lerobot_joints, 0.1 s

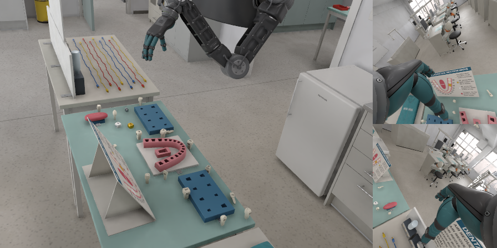R joints 29 142 -78 93 0 48 99, 202 -736 650, 0 0 -100, 100 0 0, 96, tips 15 -12 123, 21 106 124, 4 106 125, -13 107 122. L joints 32 -6 -45 115 -8 -115 41, 458 -42 568, 0 0 -100, -100 0 0, 96, tips 15 12 123, 21 -106 124, 4 -106 125, -13 -107 122. Torso joints 705. Base. Camera 1443 749 1082, -71 -44 -55, -58 81 9
{"right_j1.pos": 28.9, "right_j2.pos": 141.6, "right_j3.pos": -77.6, "right_j4.pos": 93.0, "right_j5.pos": 0.4, "right_j6.pos": 47.8, "right_j7.pos": 99.4, "right_grip.pos": 100, "right_thumb_x.pos": 14.9, "right_thumb_y.pos": -12.0, "right_thumb_z.pos": 123.1, "right_index_x.pos": 21.1, "right_index_y.pos": 105.6, "right_index_z.pos": 124.2, "right_middle_x.pos": 3.9, "right_middle_y.pos": 106.3, "right_middle_z.pos": 125.3, "right_ring_x.pos": -12.5, "right_ring_y.pos": 106.7, "right_ring_z.pos": 121.6, "left_j1.pos": 32.0, "left_j2.pos": -5.8, "left_j3.pos": -44.8, "left_j4.pos": 114.6, "left_j5.pos": -8.4, "left_j6.pos": -114.9, "left_j7.pos": 41.1, "left_grip.pos": 100, "left_thumb_x.pos": 15.0, "left_thumb_y.pos": 12.0, "left_thumb_z.pos": 123.1, "left_index_x.pos": 21.1, "left_index_y.pos": -105.6, "left_index_z.pos": 124.2, "left_middle_x.pos": 4.0, "left_middle_y.pos": -106.2, "left_middle_z.pos": 125.3, "left_ring_x.pos": -12.6, "left_ring_y.pos": -106.9, "left_ring_z.pos": 121.5, "t1.pos": 705.1, "forward.pos": 0.0, "left.pos": 0.0, "turn_left.pos": 0.0}

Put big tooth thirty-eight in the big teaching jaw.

{"right_j1.pos": 28.7, "right_j2.pos": 142.2, "right_j3.pos": -77.1, "right_j4.pos": 92.8, "right_j5.pos": 0.4, "right_j6.pos": 48.6, "right_j7.pos": 99.9, "right_grip.pos": 100, "right_thumb_x.pos": 14.9, "right_thumb_y.pos": -12.0, "right_thumb_z.pos": 123.1, "right_index_x.pos": 21.1, "right_index_y.pos": 105.6, "right_index_z.pos": 124.3, "right_middle_x.pos": 3.9, "right_middle_y.pos": 106.3, "right_middle_z.pos": 125.3, "right_ring_x.pos": -12.6, "right_ring_y.pos": 106.7, "right_ring_z.pos": 121.6, "left_j1.pos": 32.3, "left_j2.pos": -5.8, "left_j3.pos": -44.8, "left_j4.pos": 114.6, "left_j5.pos": -8.2, "left_j6.pos": -115.1, "left_j7.pos": 41.1, "left_grip.pos": 100, "left_thumb_x.pos": 15.0, "left_thumb_y.pos": 12.0, "left_thumb_z.pos": 123.1, "left_index_x.pos": 21.1, "left_index_y.pos": -105.6, "left_index_z.pos": 124.2, "left_middle_x.pos": 4.0, "left_middle_y.pos": -106.2, "left_middle_z.pos": 125.3, "left_ring_x.pos": -12.6, "left_ring_y.pos": -106.9, "left_ring_z.pos": 121.5, "t1.pos": 697.4, "forward.pos": 0.0, "left.pos": 0.0, "turn_left.pos": 0.0}
